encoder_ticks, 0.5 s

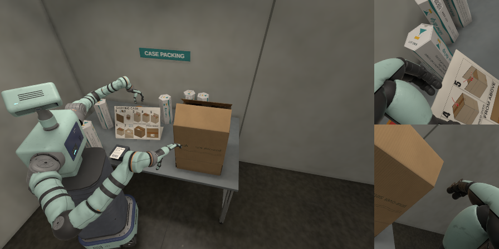R joints 67 71 -36 96 99 -59 25, 589 -236 511, 36 22 -91, 77 48 42, 81, tips 12 -31 89, 17 110 90, 4 111 90. L joints 0 75 27 110 102 -114 94, 389 511 376, 1 -25 -97, -72 -67 17, 50, tips 13 -8 104, 18 -70 105, 3 -71 105. Torso joints 309. Base. Camera 590 -771 1157, 12 76 -64, 99 -16 0
2806,2858,1637,3144,3173,1373,2328,81,12,-31,89,17,110,90,4,111,90,2049,2897,2350,3301,3207,754,3123,50,13,-8,104,18,-70,105,3,-71,105,309,0,0,2048

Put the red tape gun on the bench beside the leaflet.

2808,2858,1637,3144,3175,1371,2329,81,13,-31,89,17,110,90,4,111,90,2020,2936,2318,3165,3177,717,3228,50,13,-8,104,18,-70,105,3,-71,105,308,0,0,2048
